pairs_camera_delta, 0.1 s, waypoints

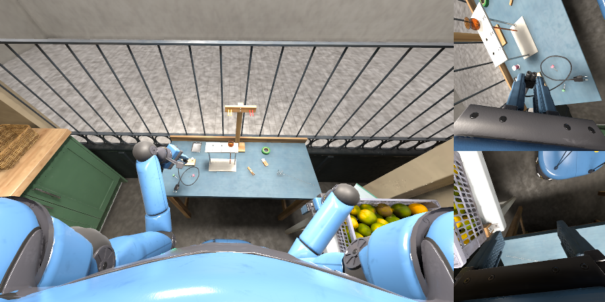R 405 279 709, 0 58 82, -100 -2 1, 94. L -206 42 737, 33 18 93, -59 81 6, 19. Base. Head 1 55. Camera 941, 0 -58 -82

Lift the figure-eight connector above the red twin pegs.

R: position x=+0 y=+0 z=-1 | L: position x=-19 y=-40 z=-49 rotation rx=+0.4 ry=+5.8 rz=-16.7 grip=-19 | base forward=+0 left=+0 turn_left=+0.0 | head pan=-0.2 tilt=+0.0
